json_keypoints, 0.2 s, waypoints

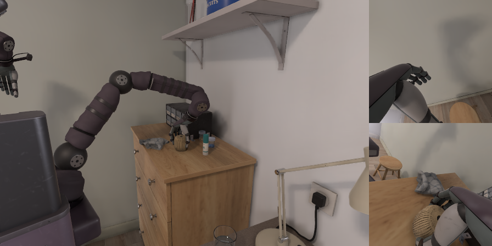R -14 -680 35, 0 0 -100, 98 21 0, 64, tips 16 2 140, 21 80 141, 4 83 140, -13 78 136, -27 78 121. L 483 -75 291, 0 0 -100, -100 0 0, 114, tips 15 24 137, 21 -109 141, 4 -109 141, -13 -110 136, -28 -111 118. Camera -785 -61 410, 74 -62 -26, -64 -77 0
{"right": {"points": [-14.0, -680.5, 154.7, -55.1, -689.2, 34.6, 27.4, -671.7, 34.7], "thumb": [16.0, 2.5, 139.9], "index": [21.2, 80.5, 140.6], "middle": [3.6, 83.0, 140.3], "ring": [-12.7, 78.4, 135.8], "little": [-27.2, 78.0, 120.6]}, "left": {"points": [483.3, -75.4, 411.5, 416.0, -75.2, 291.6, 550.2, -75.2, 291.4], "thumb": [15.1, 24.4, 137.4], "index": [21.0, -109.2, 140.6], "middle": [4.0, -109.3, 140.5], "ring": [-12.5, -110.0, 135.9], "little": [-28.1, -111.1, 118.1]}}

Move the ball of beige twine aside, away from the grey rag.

{"right": {"points": [-15.5, -679.4, 169.1, -49.4, -686.2, 49.1, 18.6, -672.4, 49.2], "thumb": [15.8, 19.0, 138.7], "index": [20.2, 71.9, 139.5], "middle": [3.9, 76.2, 139.3], "ring": [-12.4, 75.6, 135.2], "little": [-27.3, 77.9, 120.6]}, "left": {"points": [483.0, -75.3, 411.5, 415.8, -75.2, 291.6, 550.0, -75.2, 291.5]}}
